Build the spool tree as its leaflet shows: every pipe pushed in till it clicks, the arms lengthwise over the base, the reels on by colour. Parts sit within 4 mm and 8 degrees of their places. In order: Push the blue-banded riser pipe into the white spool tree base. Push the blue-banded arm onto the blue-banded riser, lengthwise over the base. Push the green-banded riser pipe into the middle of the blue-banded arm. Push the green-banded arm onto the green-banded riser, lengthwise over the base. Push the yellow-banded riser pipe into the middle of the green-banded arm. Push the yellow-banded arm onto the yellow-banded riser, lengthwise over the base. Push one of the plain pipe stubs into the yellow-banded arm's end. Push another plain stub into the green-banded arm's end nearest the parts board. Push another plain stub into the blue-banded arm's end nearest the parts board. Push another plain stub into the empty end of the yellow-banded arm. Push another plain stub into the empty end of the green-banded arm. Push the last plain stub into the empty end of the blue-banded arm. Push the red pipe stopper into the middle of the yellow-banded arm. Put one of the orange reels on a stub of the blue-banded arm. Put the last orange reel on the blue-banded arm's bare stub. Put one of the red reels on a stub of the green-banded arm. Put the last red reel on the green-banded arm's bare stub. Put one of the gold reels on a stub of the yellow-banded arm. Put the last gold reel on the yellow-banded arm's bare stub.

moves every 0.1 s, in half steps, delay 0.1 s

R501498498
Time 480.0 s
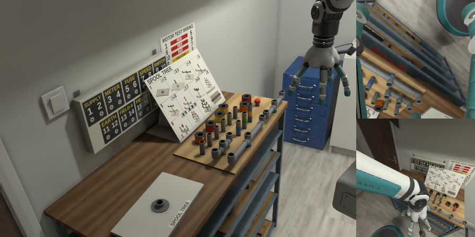C530 R604621491500600500425500433158t500410647i585472647m553573647r447573647l415472647e616496411

R501494498
R501480498e500482500
R501468498e499468502
R503468499e501466503
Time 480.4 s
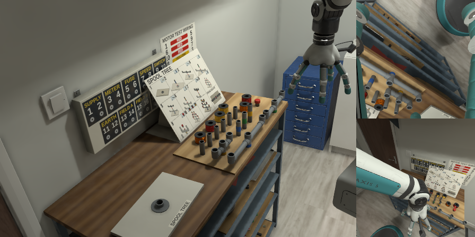C530 R604617491500600500425500433158t500410647i585472647m553573647r447573647l415472647e616492411

R503482499e501480503
R501492498
hold
R501498498
hold
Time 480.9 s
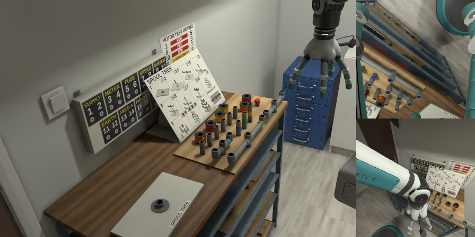C530 R604615491500600500425500433158t500410647i585472647m553573647r447573647l415472647e616489411

hold
B502499502
B510498508
B520496517
B530494526
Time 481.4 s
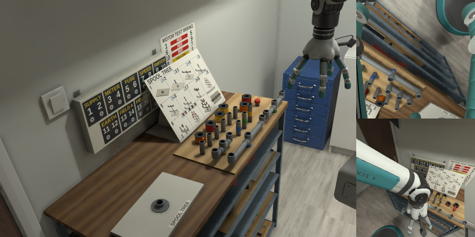C530 R599614493500600500427500431158t500410647i585472647m553573647r447573647l415472647e613489415

B538492533
B544491537
B547490539
B547491540
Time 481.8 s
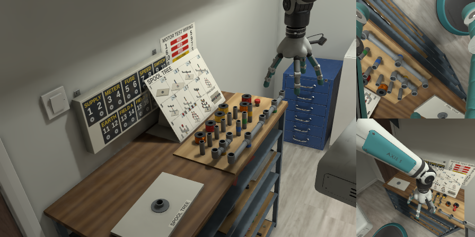C530 R579615504500600500434500425158t500410647i585472647m553573647r447573647l415472647e599489429

B544492539
B540492534
B533493528
B523495521
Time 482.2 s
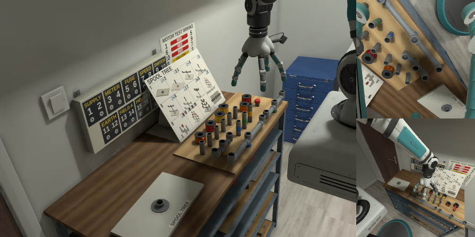C530 R552615515500600500443500418158t500410647i585472647m553573647r447573647l415472647e583489440

B513497512
hold
hold
hold
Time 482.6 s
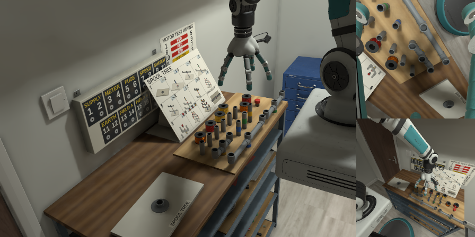C530 R548615516500600500445500416158t500410647i585472647m553573647r447573647l415472647e580489442

hold
hold
R498512504500506500500t500503500i497501500m498498500r502498500l503501500
R495524510500514500500t500506500i494502500m496495500r504495500l506502500
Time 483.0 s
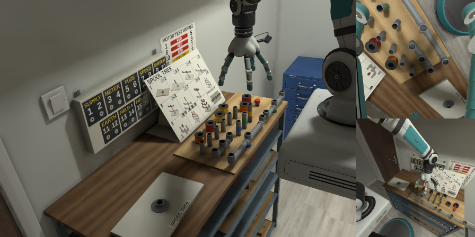C530 R548615516500600500445500417158t500410647i585472647m553573647r447573647l415472647e580490443

R494538517500522500500t500509500i491503500m495492500r505492500l509503500
R491546520500530500500t500510500i490503500m494492500r506492500l510503500
R491546520500534500500t500509500i490503500m494491500r506491500l510503500
R491540517501534501500t500507500i490503500m494491500r506491500l510503500
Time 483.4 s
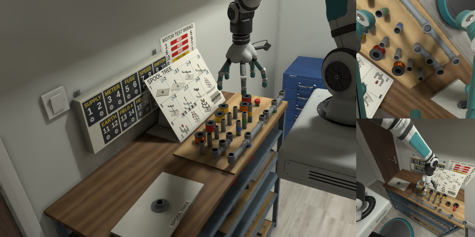C530 R546624520500600499430500429141t500421647i574476647m546564647r454563647l426476647e576494452

R494538514501534501500t500505500i490504500m494491500r506491500l510504500
R492538515501536501500t500505500i490504500m494491500r506491500l510504500
R492538515500536500500t500506500i490504500m493491500r507491500l510504500
R492538515500534500500t500508500i489503500m493491500r507491500l510503500
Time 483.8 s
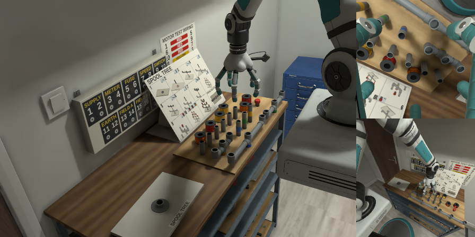C530 R543634524500600499412500453116t500430647i561481647m538551647r462551647l439481647e573499459

R491542517501532499500t500508500i489503500m493491500r507491500l511503500
R491546517501532499500t500509500i489503500m493491500r507491500l511503500
R492538515501526501500t500509500i489504500m493491500r507491500l511503500
R495528513501516501500t500509500i489504500m493491500r507491500l511504500
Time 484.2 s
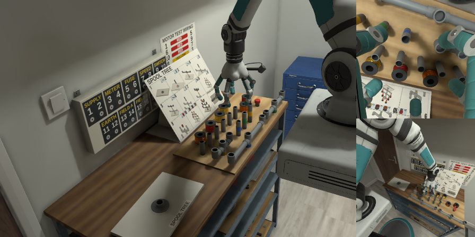C530 R541643528501600499404500473094t500439647i550484647m531542647r469542647l450484647e569505467

R498514507t500509500i489504500m493490500r507490500l511504500
R500504500500502500500t500509500i489504500m493490500r507490500l512504500
Rt500510500i488504500m493490500r507490500l512504500
Rt500511500i488504500m493490500r507490500l512504500
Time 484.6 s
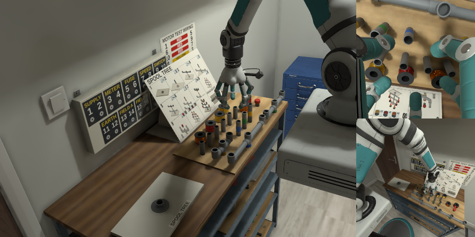C530 R541646529500600500402500478065t500452647i535489647m522530647r478530647l465489647e568506468

Rt500511499i494502499m496495499r504495499l506502499
Rt500511499i494502499m496495499r504495499l506502499
R503496497t500511500i496501500l504501500
Rt500511500m498497500r502497500
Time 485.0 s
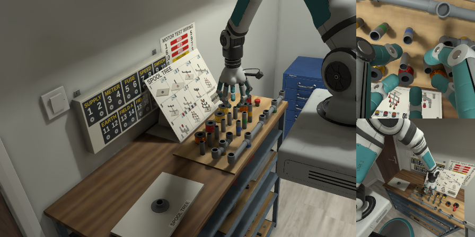C530 R541646529500600500402500478045t500466646i527491647m516523646r483523646l473491647e568506468

Rt500507497i488504495m493490495r507490495l512504495
Rt500501500i499500500m500499500r500499500l501500500
Rt500501501m501501501r499501501
Rt500507498i492502496m495494497r505494497l508503496
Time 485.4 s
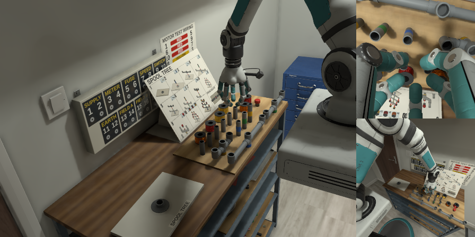C530 R541646529500600500402500478035t500471646i523493646m514519645r486519645l477492646e568506468

R503506497t500501500i502499500m501502501r499502501l498499500
R507520499t500500501i503499501l497499501
R514542503
R520564509
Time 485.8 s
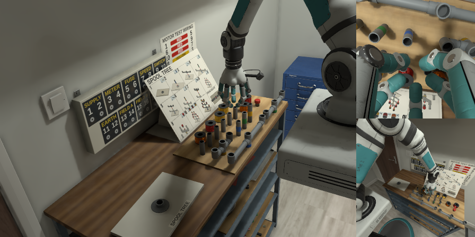C530 R542649529500600500402500478034t500474646i523492646m514520646r486520646l477492646e568509471

R522580509
R518584508
R511572503
R506552500
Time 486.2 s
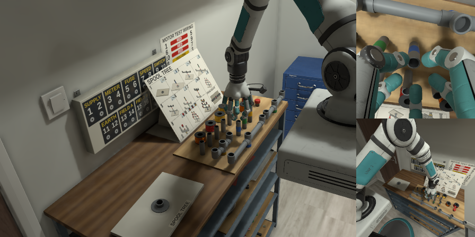C530 R545668531500600499402500478036t500473647i525492646m515521646r485521646l475492646e566520481

R503528497
R503510497
hold
hold
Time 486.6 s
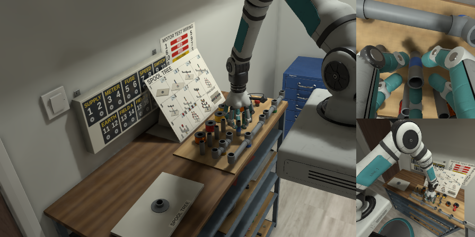C530 R546672531500600499402500478036t500473647i525492646m515521646r485521646l475492646e565522483

hold
Rt500505499i497501500m499498500r501498500l503501500
Rt500506499i496502500m498496500r502496500l504502500
Ri495502500l505502500
Rt500504500i495502500m497496500r503496500l505502500
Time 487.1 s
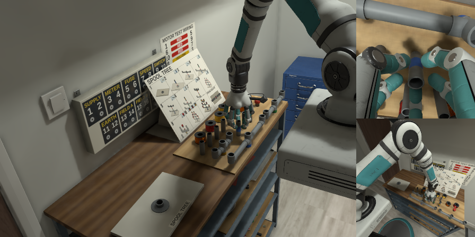C530 R546672531500600500402500478030t500478646i522493647m514519646r486519646l477493647e565522482

Rt500504500i495501500m497496500r503496500l505501500
Ri495501500l505501500
Rt500504500i495502500m497496500r503496500l505501500
Rt500504501i495502500m497496500r503496500l505502500
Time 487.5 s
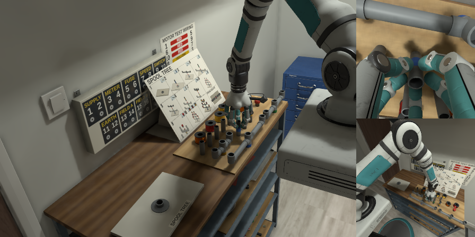C530 R546672531500600500402500478021t500482646i517494647m511515647r489515647l483494647e565522482

Rt500504501i495502500m497496500r503496500l505502500
Rt500502498i495502497m497496497r503496497l505502497
Rt500509493i485505490m491487490r509488490l515505490
Rt500516489i476508483m485480483r515480483l524508483
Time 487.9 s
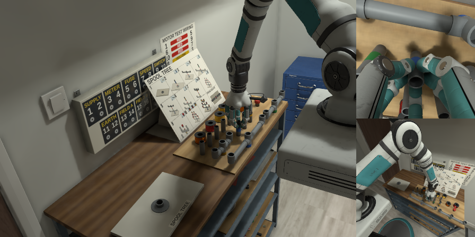C530 R546672531500600500402500478017t500485647i515495647m510513647r490513647l485495647e565522482

R501490499t500517489i474509481m484479482r516479482l526509481
R501478499i475509482m485479483r515479483l525509482
R500464497
R500452497
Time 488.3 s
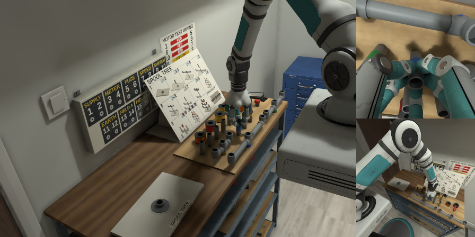C530 R546668531500600500402500478014t500486645i513495646m509513646r491513646l487495646e566519480

R493440490r514479483
R484432477
R467436459500502500500
R451448442
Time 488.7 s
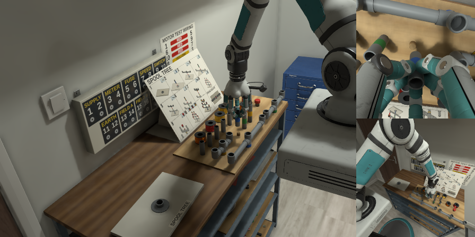C530 R542655527500600500402500479014t500486645i513495646m509513646r491513646l487495646e567510471

R441466429500502500500
R436482423
R434492422499502501500i476510482m486479483l524510482
R434496422499504501500
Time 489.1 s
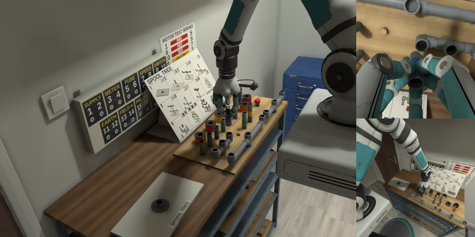C530 R529650513500600501402500480014t500486645i513495646m509513646r491513646l487495646e561504461

R434500422
R433500420499502501500
R434500419499502501500
R436498420499504501500
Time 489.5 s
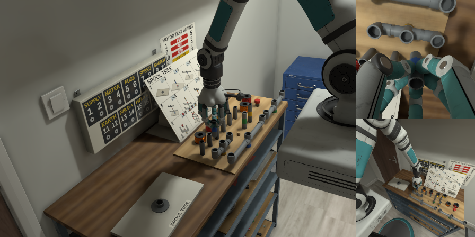C530 R514650495500600500402500482014t500486645i513495646m509513646r491513646l486495646e553503453

R434498422
R434500422499502501500
R434500422499502501500
R434498422499504501500
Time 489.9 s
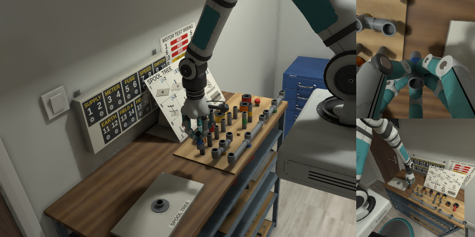C530 R497650475500600500401500485014t500486645i513495646m509513646r491513646l487495646e546503444

R434498422
R436500423500502500500t500515491i476511482m486478483r513478483l524511482
R434500424
R436500423499502501500
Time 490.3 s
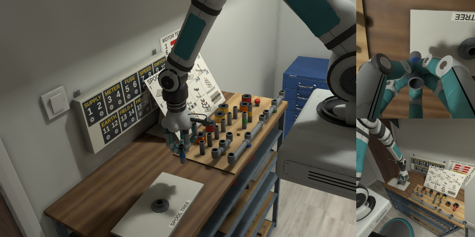C530 R484650460501600501401501486014t500486645i513495646m509513646r491513646l486495646e538506436

R436500423
R436502423499502501500
R440510430
R449520440
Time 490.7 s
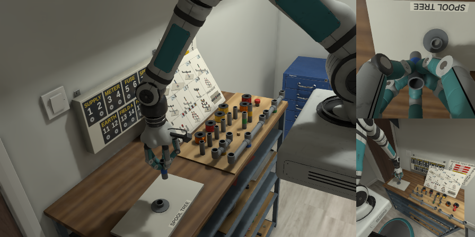C530 R469651443500600500401501488014t500486645i513495646m509513646r491513646l486495646e531510428

R466528458
R485528478
R497520494
R503508500
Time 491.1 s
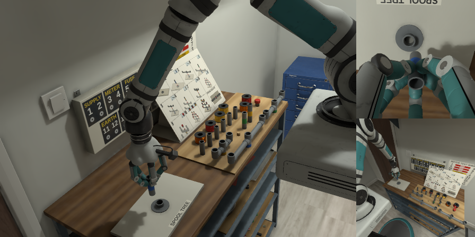C530 R463657435501600500401501488014t500486645i513495646m509513646r491513646l486495646e526515425

hold
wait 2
R501498501
hold
R510504505
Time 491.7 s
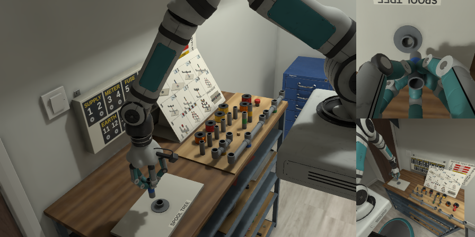C530 R462658435500600500401500488014t500486645i513495646m509513646r491513646l486495646e525516425

R518512508499500501500
R524524511
R524530511499500501500
R515528505
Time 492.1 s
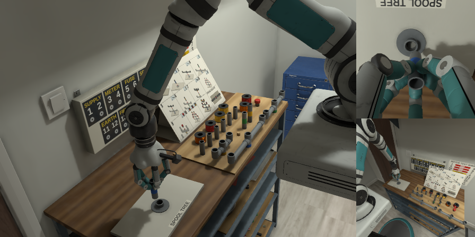C530 R466662437500600499401499488014t500486645i513495646m509513646r491513646l486495646e525517427

R507524502
R503518500i476512482m487477482l523512482
R503514500
hold
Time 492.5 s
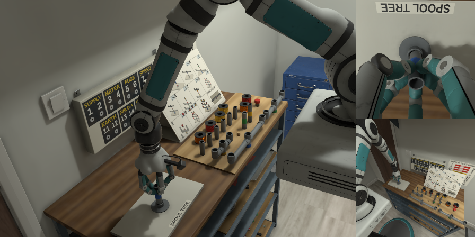C530 R467668437499600499401499488014t500486645i513496646m509512646r491513646l486496646e522520428

hold
R503498500
hold
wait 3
R503498503
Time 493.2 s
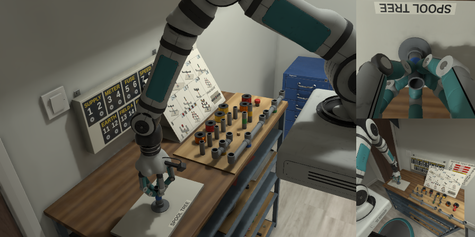C530 R467668437499600499401499488014t500486645i514496646m509512646r491513646l486496646e522520428

hold
hold
hold
R503510500
R503522500
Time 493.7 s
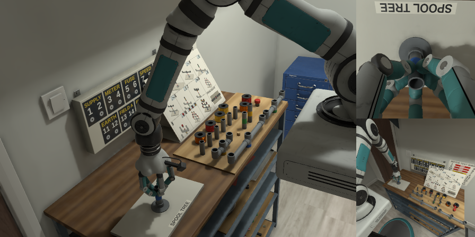C530 R467669437499600499401499488014t500486645i514496646m509512646r491513646l486496646e522521428

R503528500
R504524502
R506522500
Rt500516490i475508482m485479483r515479483l524508483
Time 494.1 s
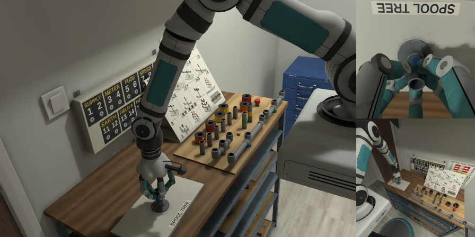C530 R467672437499600499401499488014t500486645i513496646m509512646r491512645l486496645e520523428

R503512500
R504504502
R506496500
R504488502
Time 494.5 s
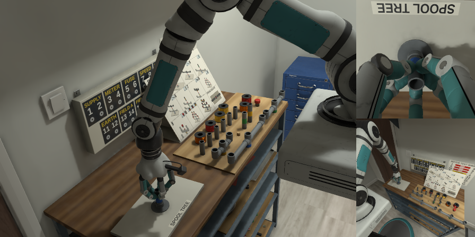C530 R467671437499600499401499488014t500486645i513495646m509512646r491513645l487495646e521522428

R503488500
hold
hold
Rt500512493i481507488m488484488r512484488l519507488
